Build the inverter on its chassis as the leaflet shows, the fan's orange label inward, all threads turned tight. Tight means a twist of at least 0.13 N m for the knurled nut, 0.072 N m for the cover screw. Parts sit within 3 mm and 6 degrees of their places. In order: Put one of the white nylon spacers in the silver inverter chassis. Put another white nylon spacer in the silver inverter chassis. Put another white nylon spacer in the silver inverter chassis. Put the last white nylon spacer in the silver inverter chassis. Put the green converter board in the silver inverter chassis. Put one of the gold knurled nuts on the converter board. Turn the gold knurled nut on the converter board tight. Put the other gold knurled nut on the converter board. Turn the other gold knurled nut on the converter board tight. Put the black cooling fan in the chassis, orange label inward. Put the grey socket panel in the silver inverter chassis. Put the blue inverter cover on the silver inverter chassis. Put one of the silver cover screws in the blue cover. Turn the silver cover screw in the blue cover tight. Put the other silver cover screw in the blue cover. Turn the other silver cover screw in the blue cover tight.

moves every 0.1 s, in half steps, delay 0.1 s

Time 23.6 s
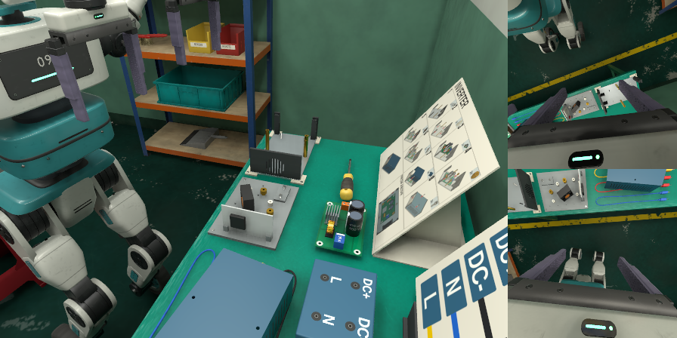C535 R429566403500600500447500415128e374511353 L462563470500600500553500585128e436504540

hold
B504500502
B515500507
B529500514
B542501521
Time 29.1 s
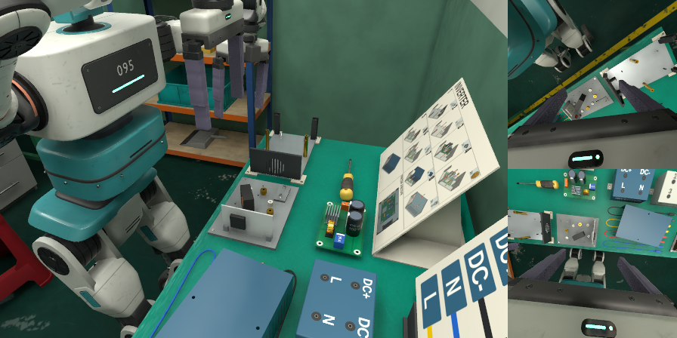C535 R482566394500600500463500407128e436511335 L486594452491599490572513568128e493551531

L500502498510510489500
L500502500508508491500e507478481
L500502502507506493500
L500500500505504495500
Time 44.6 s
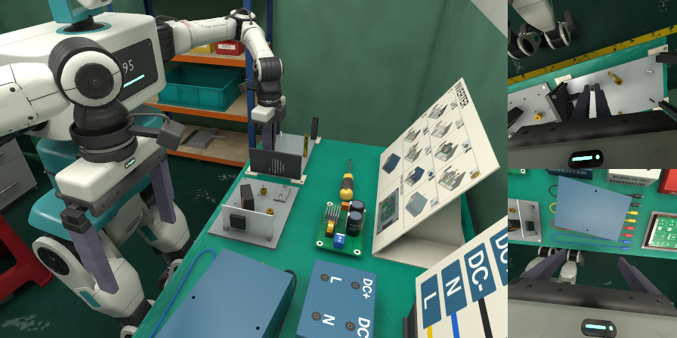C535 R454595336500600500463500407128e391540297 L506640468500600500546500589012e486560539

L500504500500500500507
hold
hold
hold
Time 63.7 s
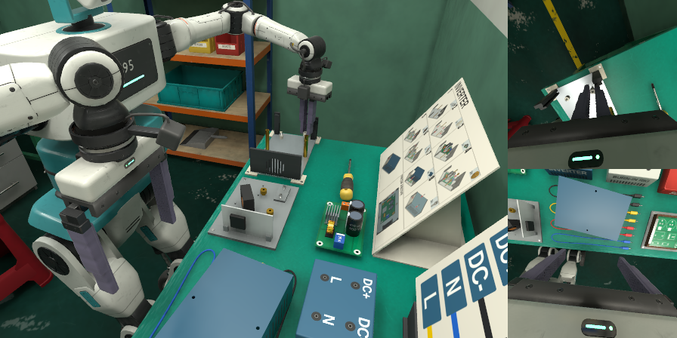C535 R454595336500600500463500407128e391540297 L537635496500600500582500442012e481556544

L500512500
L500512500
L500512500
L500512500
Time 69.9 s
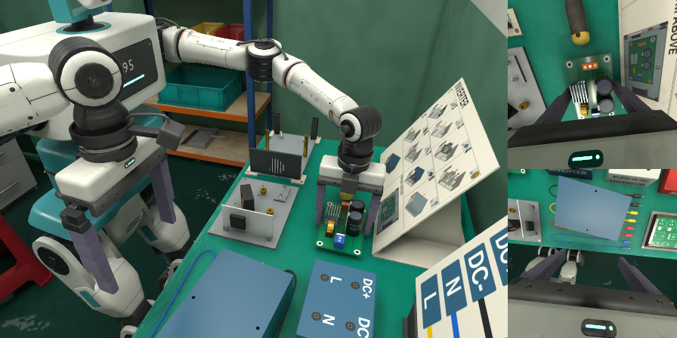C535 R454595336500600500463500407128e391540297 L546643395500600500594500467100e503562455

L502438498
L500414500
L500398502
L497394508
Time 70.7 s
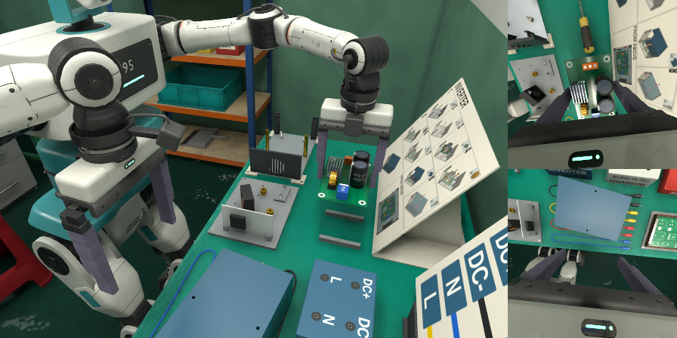C535 R454595336500600500463500407128e391540297 L545610401500600500594500467100e506544466

L473488605e507484619
L472496607
L470500609
L470502609
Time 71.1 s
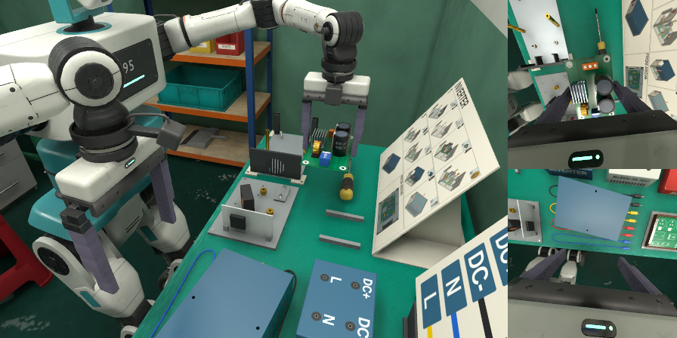C535 R454595336500600500463500407128e391540297 L539605423501600499594499467100e507539492

L472502607
L472500607
L470500607
L470502607
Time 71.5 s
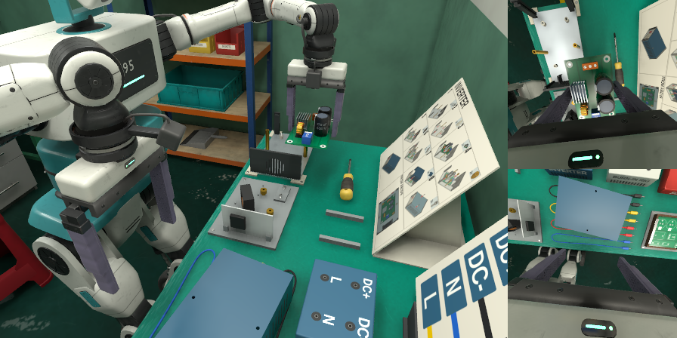C535 R454595336500600500463500407128e391540297 L532605446500600499594499467100e501541515

L472502609
L473506605
L474526597
L478552586
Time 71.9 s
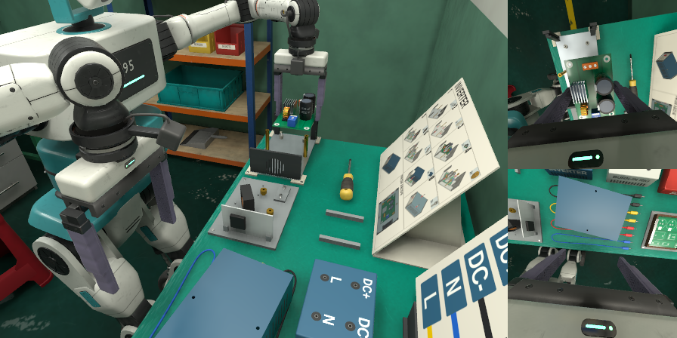C535 R454595336500600500463500407128e391540297 L525606469500600499594499467100e489546535

L485578556
L493594529
L498598510e497518504
L500588502e505508495
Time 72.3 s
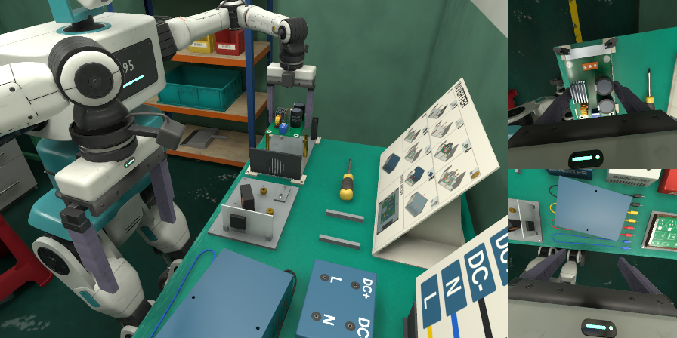C535 R454595336500600500463500407128e391540297 L522622483500600500594500467100e480553545

L500562500e504510499
L500536500e503506496
L498514500e502504498
L500502498e500502500
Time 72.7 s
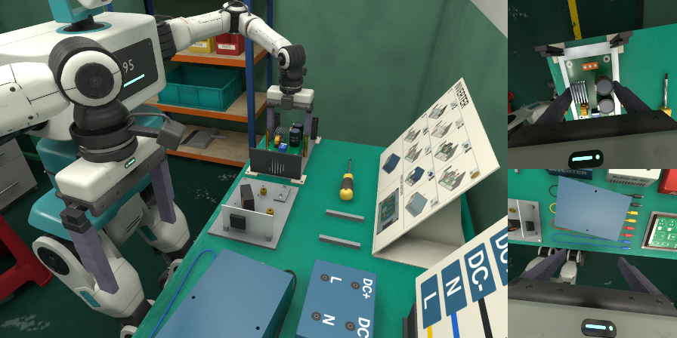C535 R454595336500600500463500407128e391540297 L521637483500600500594500467100e481555544

L500498500
hold
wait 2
L500500500
L500504500
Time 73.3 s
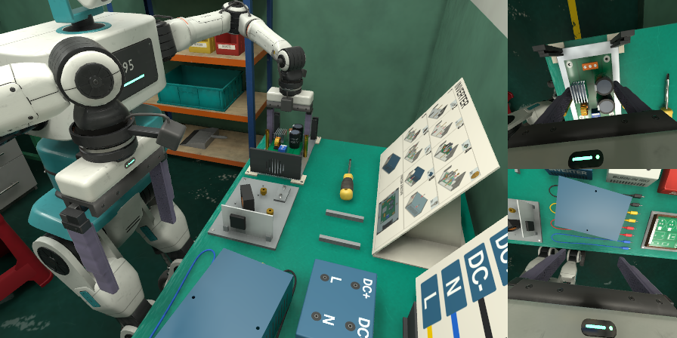C535 R454595336500600500463500407128e391540297 L521638483500600500594500467100e481555544

L500508500
L500508498
L498508498
L498508500
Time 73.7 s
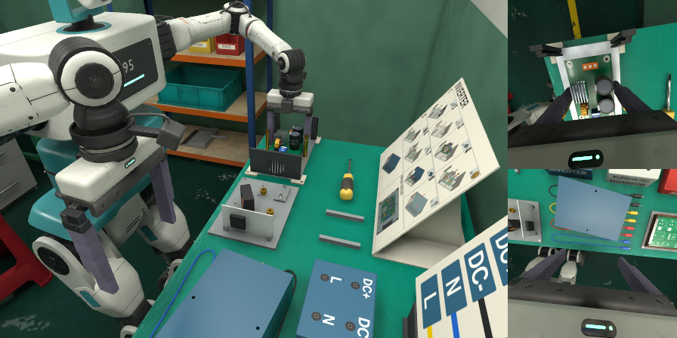C535 R454595336500600500463500407128e391540297 L522640483500600500594500467100e481555544

L500508500500500500510
hold
hold
hold
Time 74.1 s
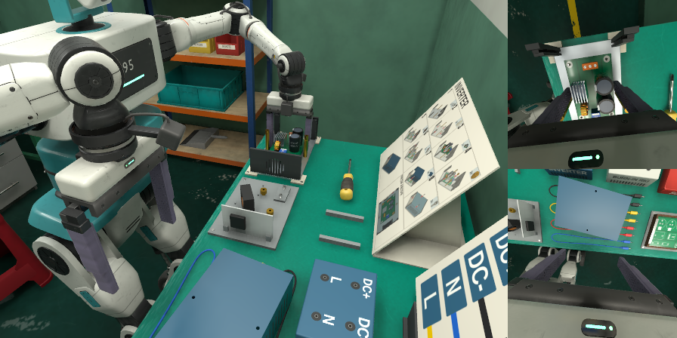C535 R454595336500600500463500407128e391540297 L522641483500600500594500467110e482556544

hold
hold
L500488502
L500472502
L498448500
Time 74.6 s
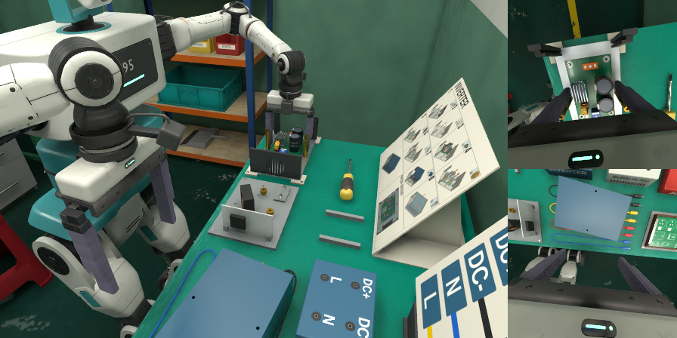C535 R454595336500600500463500407128e391540297 L522639483500600500594500467110e481556544

L498426498
L500408498
L497404493500506500486
L486426463500524500500e517474483
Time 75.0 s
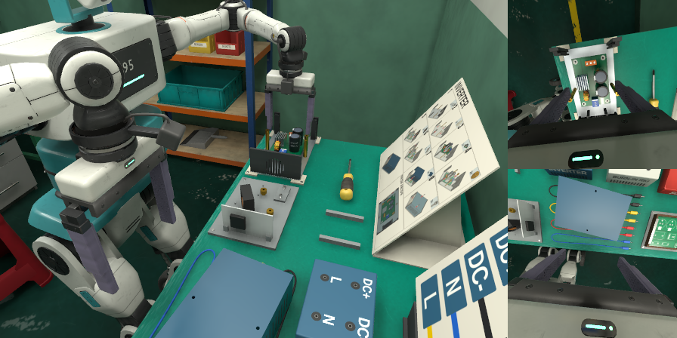C535 R454595336500600500463500407128e391540297 L521622482500600500594500467110e480553545

L473456431502546502469e539470462
L466480411502558502500e549474449
L465494405500562500460e550478441
L463500403498564500472
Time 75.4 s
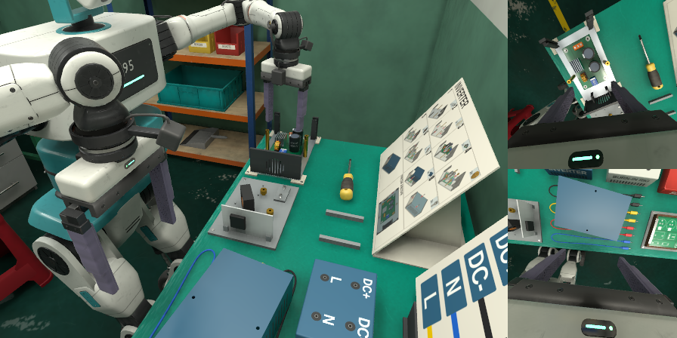C535 R454595336500600500463500407128e391540297 L516613467500600500577500436080e487548538

L461502402500564500476
L461502402500564500500
L461500402498564502484
L463502403498564502500e535484409
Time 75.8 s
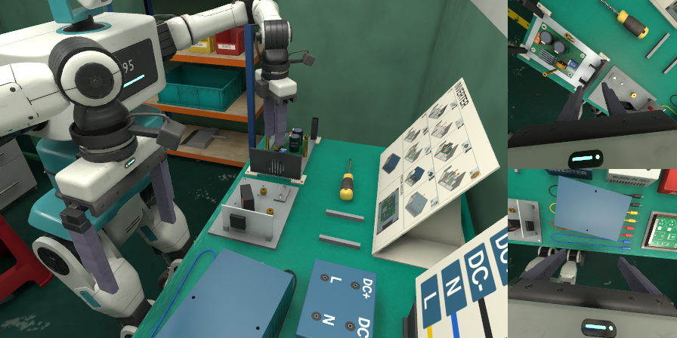C535 R454595336500600500463500407128e391540297 L508613445500600501537501407036e498544522

L467508407498564500494e529488408
L473534429498560500500
L483566457498556500500
L493580481498546500500
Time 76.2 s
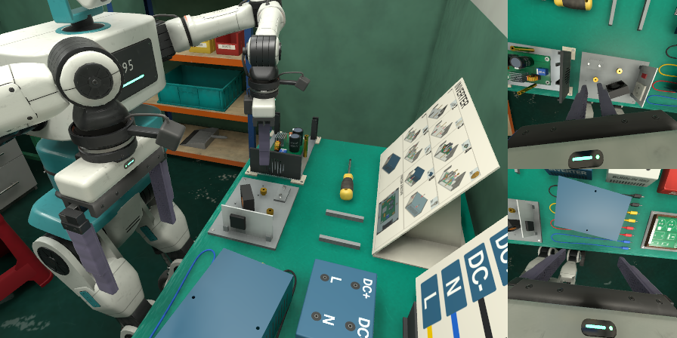C535 R454595336500600500463500407128e391540297 L501619427500600501490501400024e505543503

L497576493498536500500
L500558500498520500500
L502536502
L502516502
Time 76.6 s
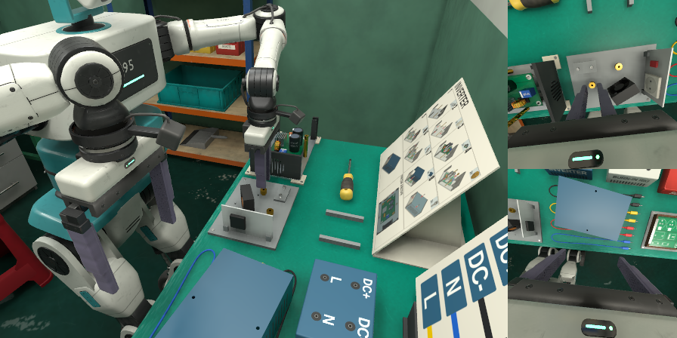C535 R454595336500600500463500407128e391540297 L501633426500600500468500405024e507551499

hold
L500500500500500500500
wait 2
L498510500
L498522500
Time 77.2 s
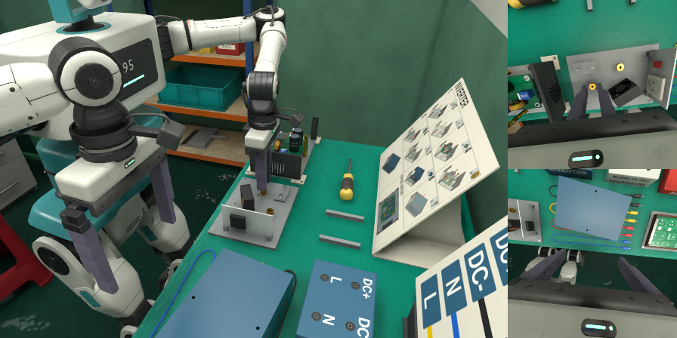C535 R454595336500600500463500407128e391540297 L501635426500600500468500405024e507552500

L500528500
L500524500
L500514500
hold
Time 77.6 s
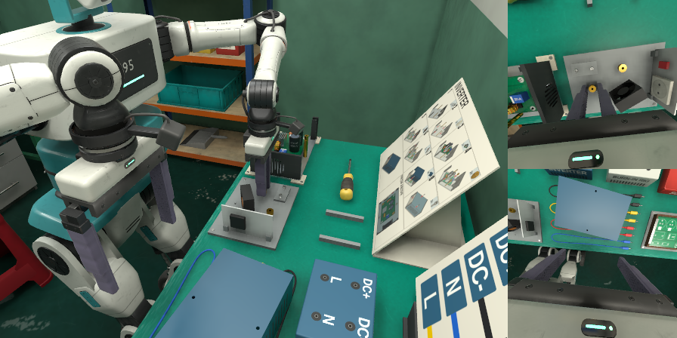C535 R454595336500600500463500407128e391540297 L501640426500600500469500405024e508555499

hold
L500500500500500500485
hold
hold
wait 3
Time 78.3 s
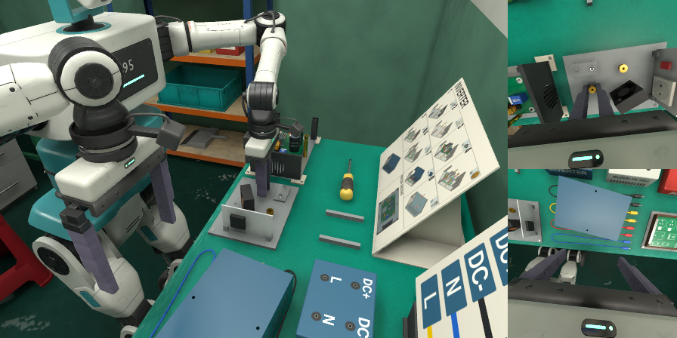C535 R454595336500600500463500407128e391540297 L501640426500600500469500405017e508555499

hold
hold
L500488500
L500474500
L503452509
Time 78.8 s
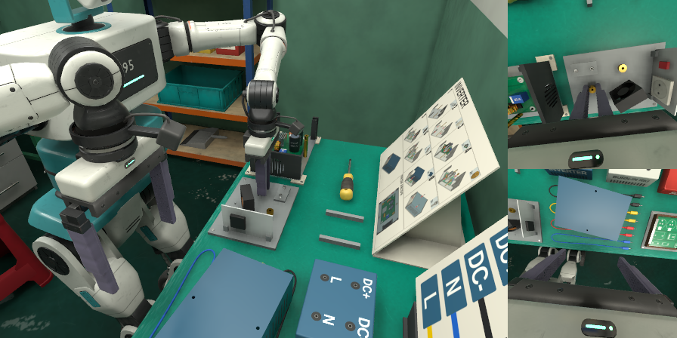C535 R454595336500600500463500407128e391540297 L501639426500600500469500405017e508555499

L505434519
L510426540500502500500e486462550
L514432563e477464567
Re498494502 L519450580502502502500
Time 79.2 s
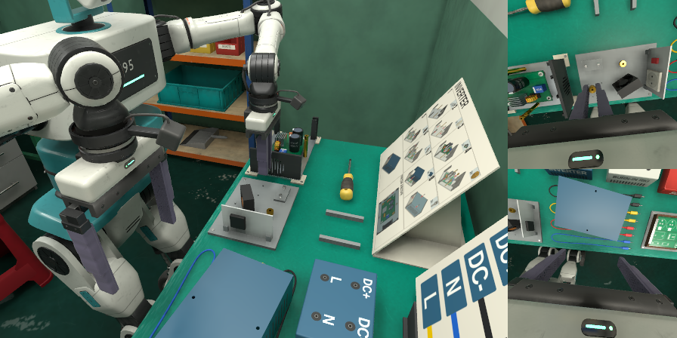C535 R454595336500600500463500407128e391540297 L502624433501600500468500405017e506548505

L523468593502504502500
L525482597
L522492599502504500500
L524498599502504500500
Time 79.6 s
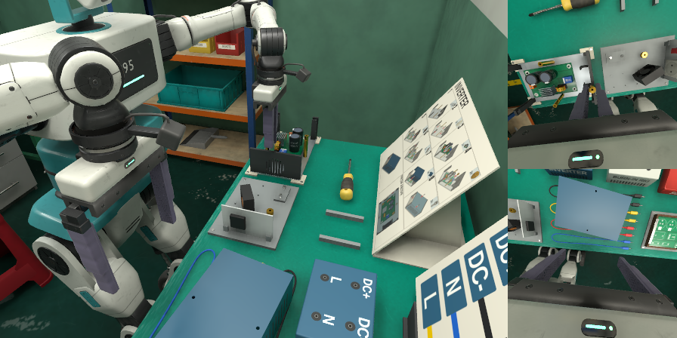C535 R454595336500600500463500407128e391539297 L507618453500600499466499406017e497547525

L524500599502504500500
L524500599502504498500
L525502597500504498500
L524506599500504500500
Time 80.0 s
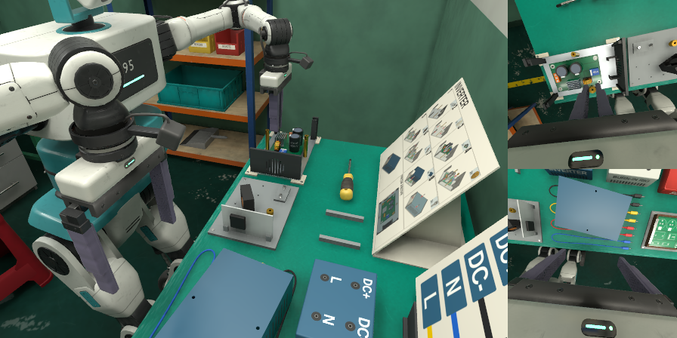C535 R454595336500600500463500407128e391539297 L511618475500600500462500407017e483551542

L524510599502504500500
L523520595
L521536584502502500500
L513556555
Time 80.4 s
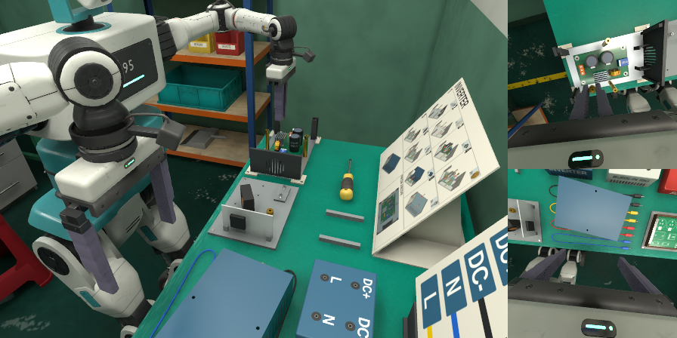C535 R454595336500600500463500407128e391539297 L516621496500600500460500408017e469556553

L505566521500502498500
L501554504
L500534500
L500516498
